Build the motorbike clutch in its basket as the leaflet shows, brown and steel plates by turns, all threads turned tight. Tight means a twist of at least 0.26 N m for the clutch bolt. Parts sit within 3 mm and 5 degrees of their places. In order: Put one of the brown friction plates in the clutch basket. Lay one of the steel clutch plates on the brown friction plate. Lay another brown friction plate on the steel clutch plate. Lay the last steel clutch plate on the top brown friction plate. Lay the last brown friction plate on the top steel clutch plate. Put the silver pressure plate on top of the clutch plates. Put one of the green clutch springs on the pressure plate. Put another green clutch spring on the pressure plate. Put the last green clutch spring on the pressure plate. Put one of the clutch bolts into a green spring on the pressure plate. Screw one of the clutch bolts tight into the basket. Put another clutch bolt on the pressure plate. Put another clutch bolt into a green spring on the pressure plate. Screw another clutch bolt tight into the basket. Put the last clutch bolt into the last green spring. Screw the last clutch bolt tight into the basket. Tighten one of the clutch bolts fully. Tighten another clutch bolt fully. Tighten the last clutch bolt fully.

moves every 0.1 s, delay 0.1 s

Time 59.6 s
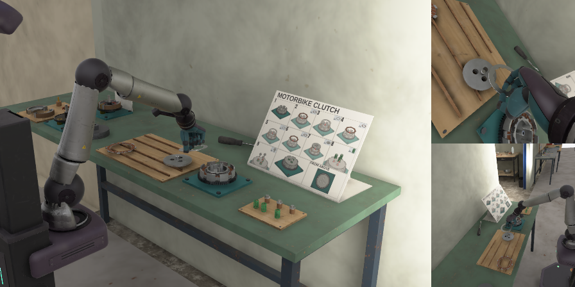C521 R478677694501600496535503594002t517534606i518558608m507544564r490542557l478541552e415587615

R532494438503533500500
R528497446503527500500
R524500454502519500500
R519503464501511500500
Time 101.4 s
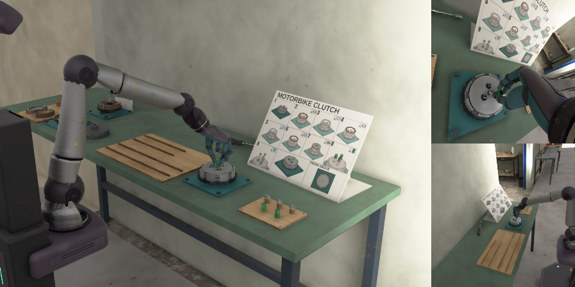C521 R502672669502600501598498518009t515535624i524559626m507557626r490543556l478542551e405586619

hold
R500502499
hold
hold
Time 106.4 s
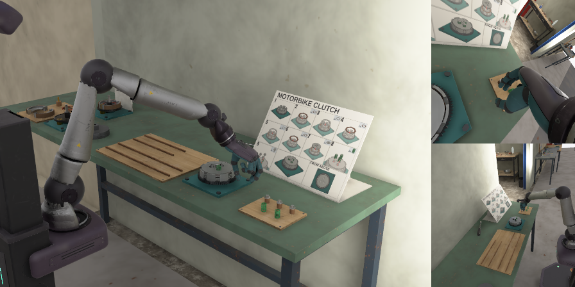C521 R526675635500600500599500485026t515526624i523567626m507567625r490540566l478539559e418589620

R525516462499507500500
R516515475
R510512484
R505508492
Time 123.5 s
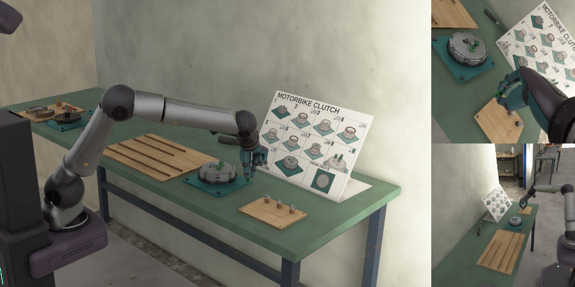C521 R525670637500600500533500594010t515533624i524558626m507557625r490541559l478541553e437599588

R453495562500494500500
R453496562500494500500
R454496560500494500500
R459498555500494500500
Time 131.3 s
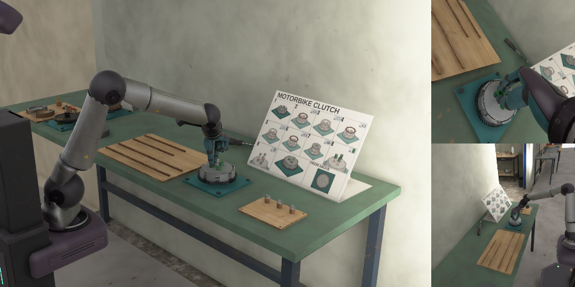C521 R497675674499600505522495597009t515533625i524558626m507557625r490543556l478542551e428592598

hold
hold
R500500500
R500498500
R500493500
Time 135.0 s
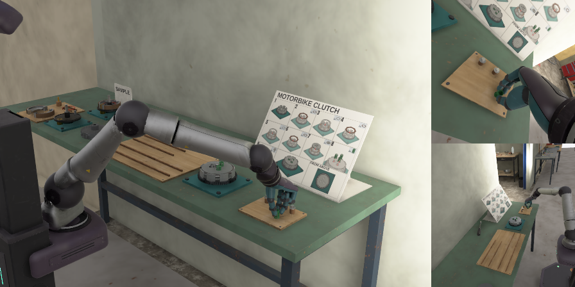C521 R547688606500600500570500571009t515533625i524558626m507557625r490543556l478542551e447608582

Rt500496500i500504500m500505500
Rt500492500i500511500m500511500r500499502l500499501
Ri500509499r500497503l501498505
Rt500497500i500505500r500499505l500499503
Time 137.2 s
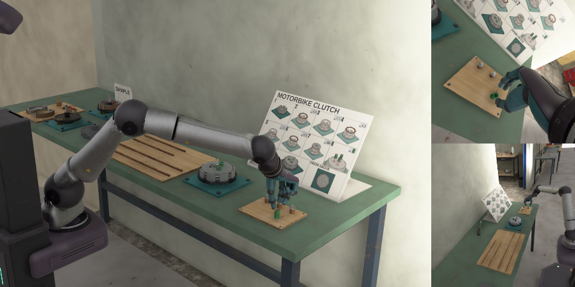C521 R547681607500600500564500577026t515526625i524567625m507568625r490540566l479539560e447608582

R500501499500480500500
R499501499500488500500
hold
hold
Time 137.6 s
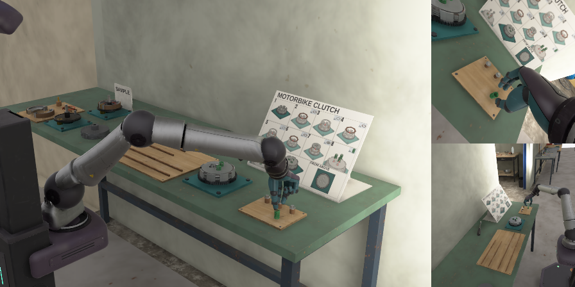C521 R547681606500600500544500590026t515526625i524567625m507568625r490540566l479539560e452614580

hold
hold
R499504500
R498509499
R497514499
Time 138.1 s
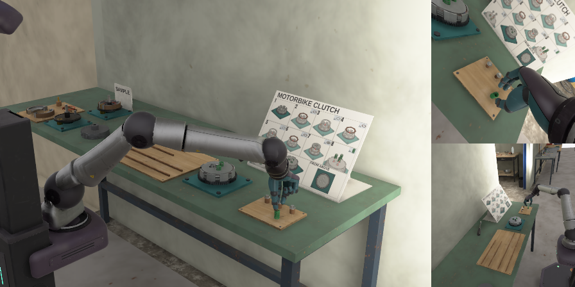C521 R547681606500600500542500591026t515526625i524567625m507568625r490540566l479539560e452615579

R498517499
R498516500
R499513500500499500500
R499508500
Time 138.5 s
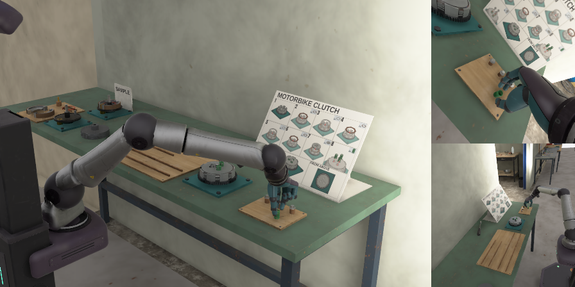C521 R547686606500600500542500591026t515526625i524567625m507568625r490540566l479539560e452616579

hold
hold
Rt500506500i500495500m500496501
hold
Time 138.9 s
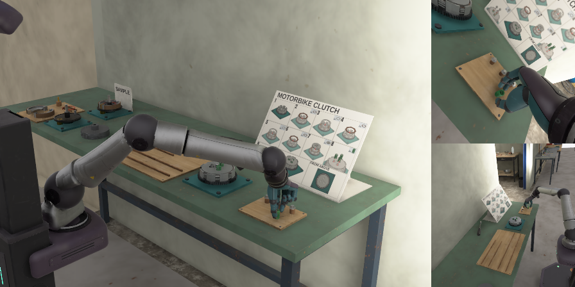C521 R547688606500600500541500591026t515526625i524567625m507568625r490540566l479539560e453616578

Rt500506500i500495500m500495500
Rt500505500i500494500m500494500
Rt500505500i500495500m500494500
Rt500505500i500494500m500495500
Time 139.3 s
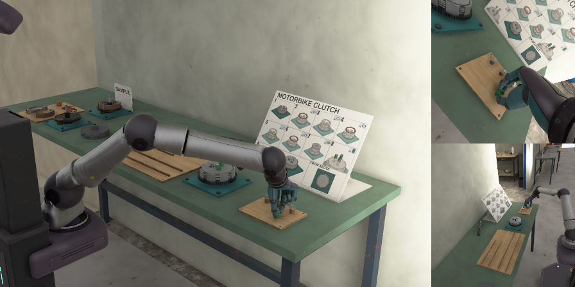C521 R546688606500600500541500591012t515533625i524560626m507561626r490540566l479539560e453616578

Rt500502499i500497499m500499499
Rt501506498i499497499m500497498
Rt501511496i499496498m499496497r500500497l501500497
hold
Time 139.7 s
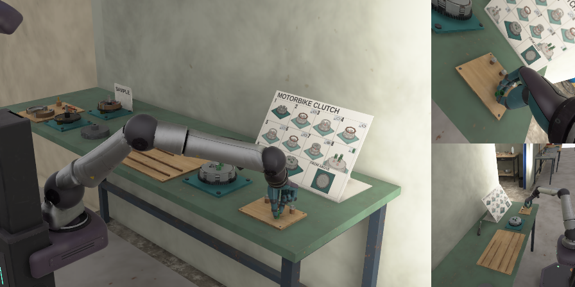C521 R547688606500600500541500591009t515534625i524558626m507559625r490540566l479539559e453616578

Rr500500497
Rt501509498m500496499r500500497l501500497
Rt501508498i498495498
Rr500500497
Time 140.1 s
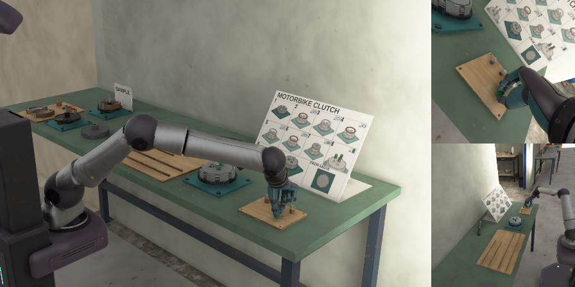C521 R547688606500600500541500591008t515536624i524558625m506559625r491540561l479539556e453616578

Rr500500497l500500498
hold
hold
R499498500r499501498l500501498
R499495500
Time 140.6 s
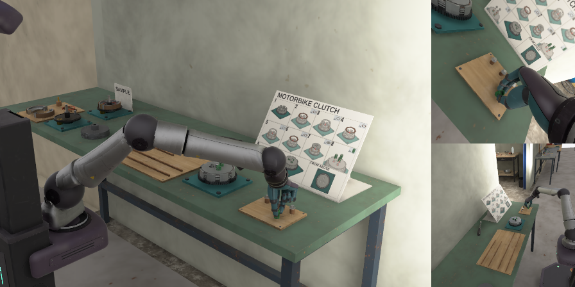C521 R547688606500600500541500591008t515535624i523558625m506559625r491540558l479539553e453616578

R499488501
R497481503
R494473508r500502499l500501499
R489468514
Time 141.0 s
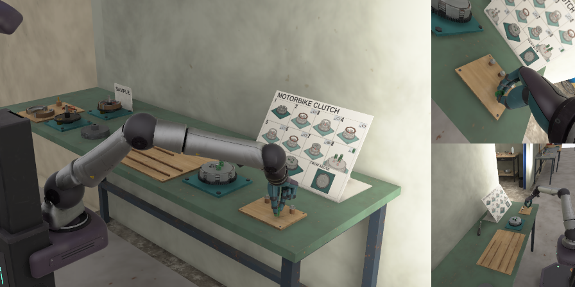C521 R546685606500600500541500591008t515535624i523558625m506559625r490540557l479540552e452615579

R481468525500499500500
R473472536500497500500
R465480548500496500500
R459487555500495500500
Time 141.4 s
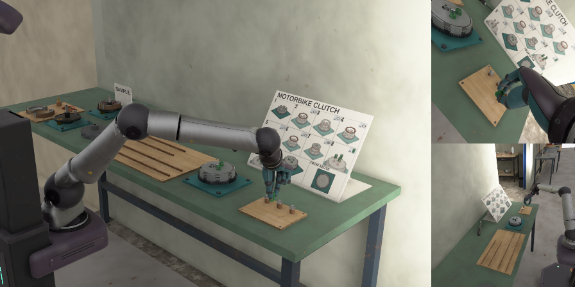C521 R542675613500600500540500591008t515535624i523558625m506559625r490542556l478541551e447608582

R455493560500494500500
R454495562500494500500
R454496563501494500500
R454496563501494500500e475482516
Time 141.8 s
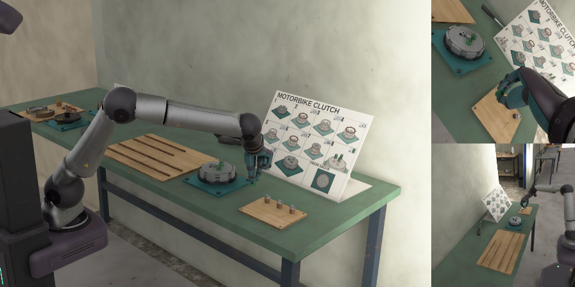C521 R528671631500600500535500594008t515535624i523558625m506559625r490542556l478541551e438599588

R453496563500494500500e477484516
R453496563500494500500
R454496562500494500500
R457497558500494500500
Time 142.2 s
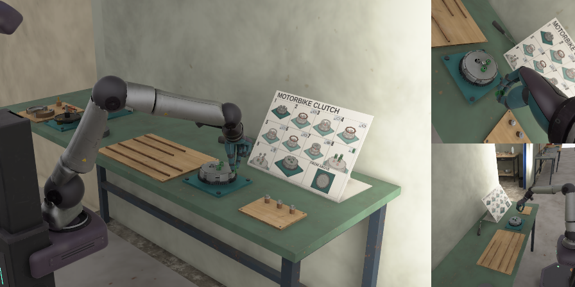C521 R513669652500600500529500596008t515535624i523558625m506559625r490542556l478541551e430594593

R462499550500495500500
R470503541500496500500
R478507528t500509497r500501500l500501500
R487509518
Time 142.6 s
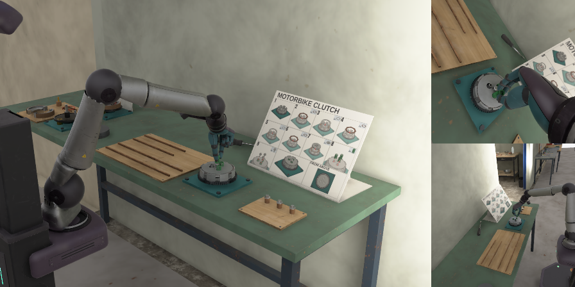C521 R500669669500600500523500597008t515535624i523558625m506559625r490542556l478541551e425591598

R492508509
R496506505
R498504502
hold
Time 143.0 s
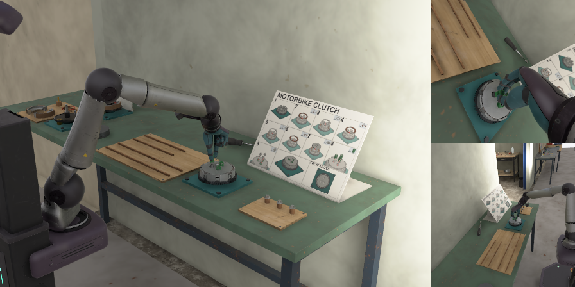C521 R497671674500600500522500598008t514536624i523558625m506559625r490543556l478542551e425591600

hold
hold
hold
R499503499501500499500
R498505499502500498500
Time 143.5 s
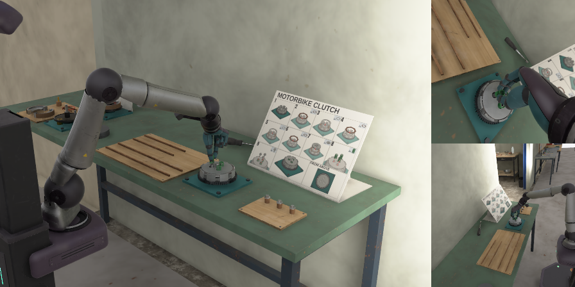C521 R497671674500600500522500598008t514536624i523558625m506559625r490543556l478542551e425591600

R498506499
R499506500502500499500
R500505500
hold
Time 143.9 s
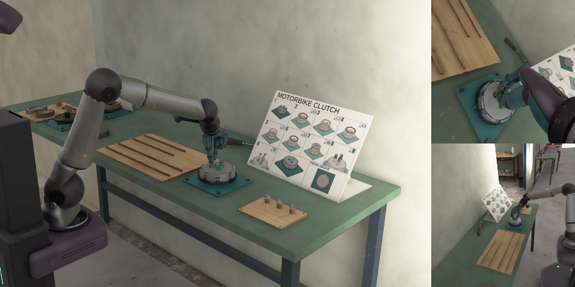C521 R496673674502600502522498598008t514536624i523558625m506559625r490543556l478542551e425590599

hold
hold
R499503499
R499505499
R499507499
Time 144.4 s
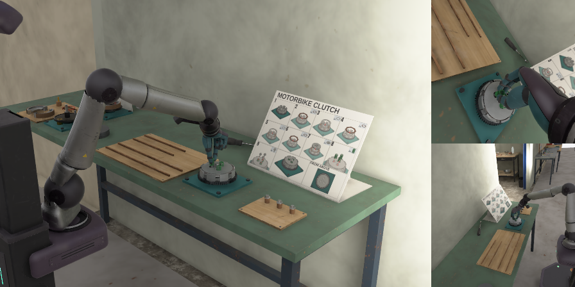C521 R496674674502600502522497598008t514536624i523558625m506559625r490543556l478542551e425591599

R499507499
R499506499
hold
hold
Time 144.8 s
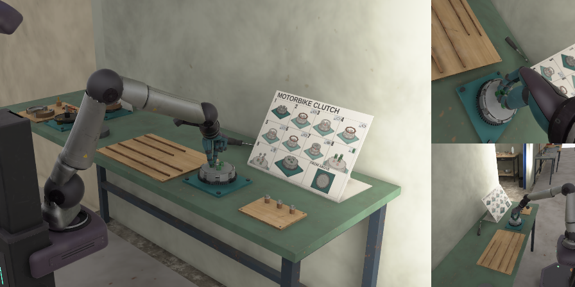C521 R496676674502600502522497598008t514536624i523558625m506559625r490543556l478542551e426591599

hold
R499504500
R499507500
R499508500
R499507499t501506498i500496499m500497499
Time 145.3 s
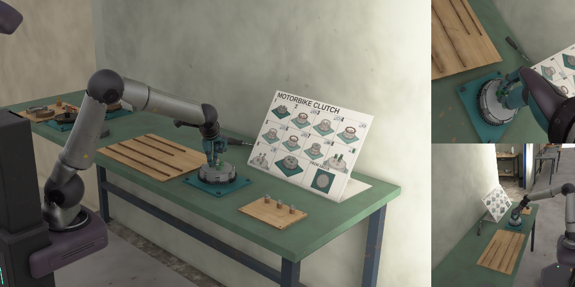C521 R496677674502600502522497598008t514536624i523558625m506559625r490543556l478542551e426591599

R499505499t500502500i500499500m500499500
Rt500499500i500501500m500501500
Rt500496500i499503500m500503500
Rt500496500i499504500m500503500
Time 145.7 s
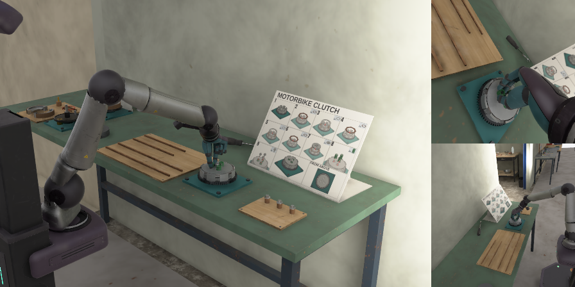C521 R496678674502600502522497598010t513535624i524560626m506561626r490543556l478542551e427592599

Ri500503500m500502500
Rt501497501
Rt501497500
Rt501496501
R500497500t501496500
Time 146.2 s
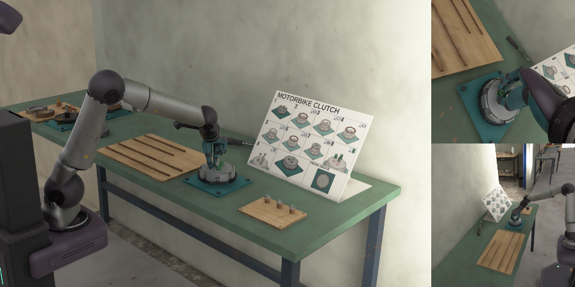C521 R496678674502600502522497598016t514533624i524563626m506564626r490543556l478542551e427592599

R500492500
R500487500t500498500
R500485499t501500500r500500503l500499501
R500488499r500499504l501498505
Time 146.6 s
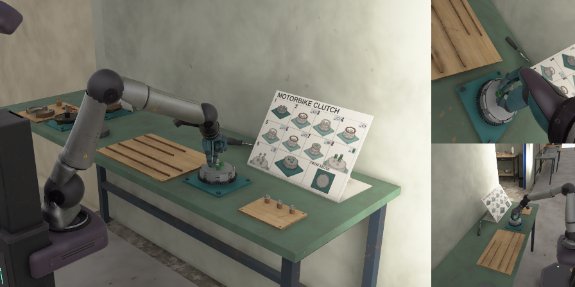C521 R496675674502600502522497598019t514529624i524563626m506564626r490543556l478542551e426591599

Rr500498507l500498504
Rt500501500r500499504l501498506
R499500500r500500503
Rr500500502l501499504
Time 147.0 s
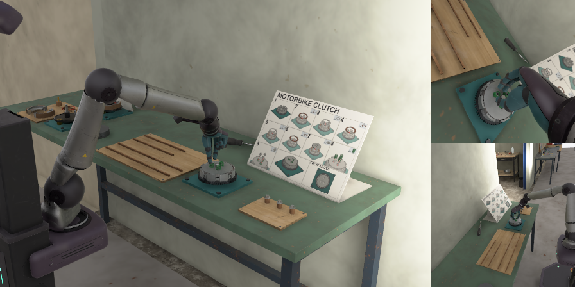C521 R496673674502600502522497598018t515530624i524563626m506564626r490541562l478539557e425591599

hold
Rr500500502
Rr500499501
Rr500499501
Rr500499501
Rt500499501i500502501m500499499
Rt500490502i499513502m500491492
Rt500475502i497527502m499481476
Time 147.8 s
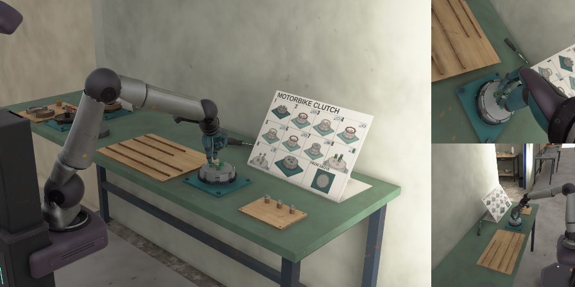C521 R496673674502600502522497598019t515530625i524565626m506563625r490540566l479539560e425590599

Rt500467500i493535499m500481460
Rt501469497i494529496m500490460
Rt500479496i494517496m501498477
Rm501500491
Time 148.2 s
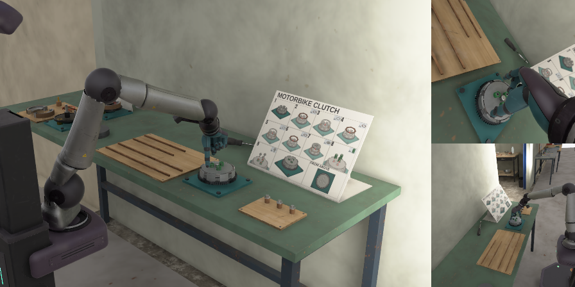C521 R496673674502600502522497598062t515495625i517602625m506543581r490540566l479539560e425590599

Rm500501496
Ri500501500
R501501499t500508501i500495501m500501498
R506502494500501500500t500516500i500488501
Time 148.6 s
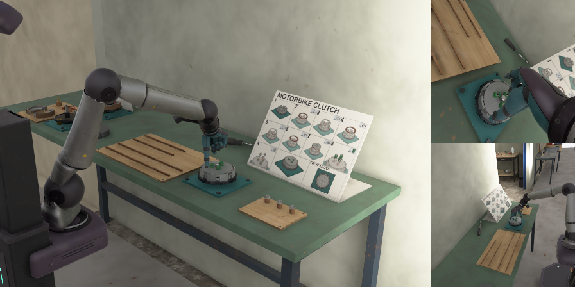C521 R496673674502600502522497598071t515488623i515605624m506544575r490540566l479539560e425590599

R515503487500503500500t500516498i500486500
R530505474499506501500t500513493i500488494
R544507462499509501500t501513485i500487485
R555508452499512501500t501510486i501488484
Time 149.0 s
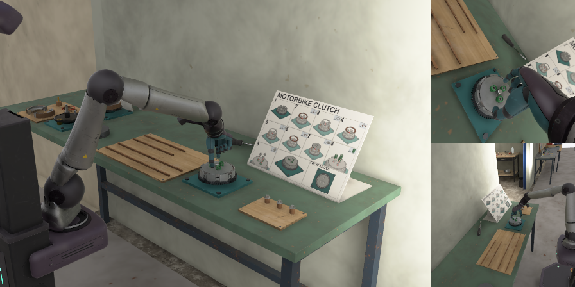C521 R502674669501600502526498597043t515508619i515587622m506544575r490540566l479539560e426591598

R560509447500513501500t501511490i501490489
R562509445499513500500t501510496i502490496
R563510445499513500500t501509498i501491499
R558512449499512500500t501503499i501495499
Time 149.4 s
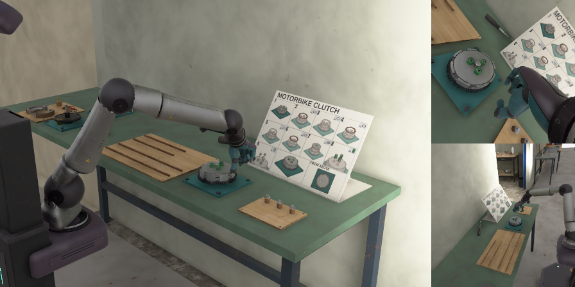C521 R521676653500600501539499592022t517521607i517572608m506544575r490540566l479539560e435596595

R552515455499510500500i500497500
R540520465499507500500t500499500
R530523474t500502500
R519522483t499500500i500498500
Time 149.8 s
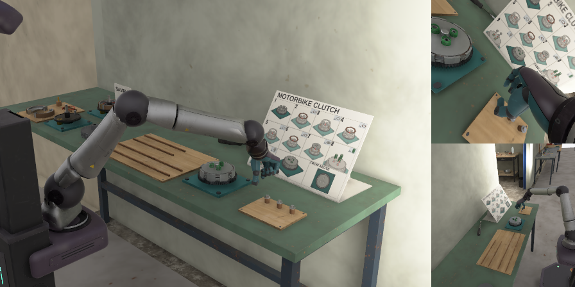C521 R538681639500600500549500587018t517523606i517568608m506544575r490540566l479539560e445604592

R512517489t500503499i501496498m500500497r500500498l500501498
R506511494t500501500i500499500m500500499r499500500l500501500
Rt500502500i500501500r500500501
Rm500500502l500500501
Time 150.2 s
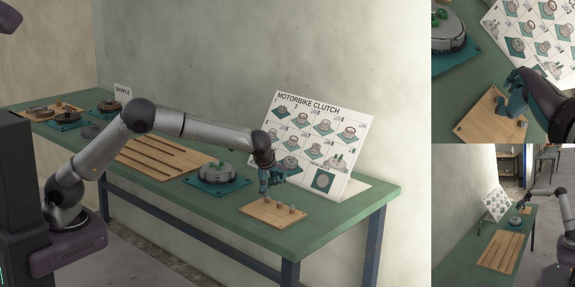C521 R542686635500600500549500587014t517526606i518566607m506544573r490540565l479539559e450609590

Rm500500501
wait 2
R503500495500504500500
R508499489500508500500
R517498479500516500500
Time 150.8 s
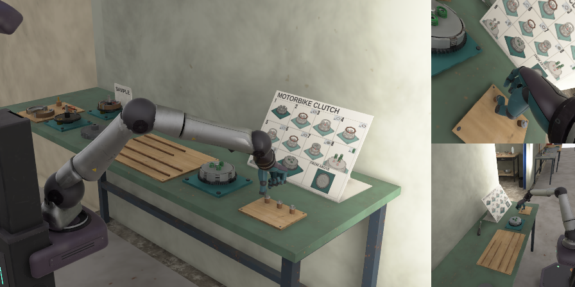C521 R542687635500600500550500587014t517526606i517567608m506544574r490540566l479539559e450609590

R524498471500523500500
R530498463500528500500
R532498460500530500500
R531499461500528499500
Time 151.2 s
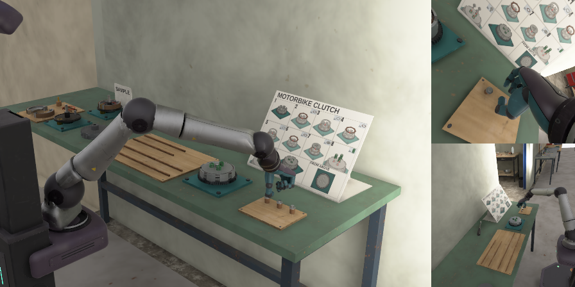C521 R549686627500600500567500574014t517526606i517567608m506544574r490540566l479539559e450609591

R527501466500523499500
R519503475500515499500
R512504484
R506503492
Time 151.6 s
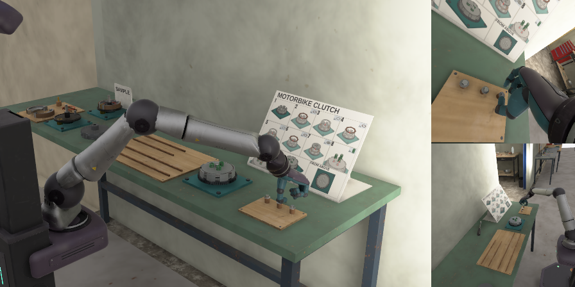C521 R559686615500600500585500553014t517526606i517567608m506544574r490540566l479539559e452611593

R502502496500501500500
hold
hold
hold
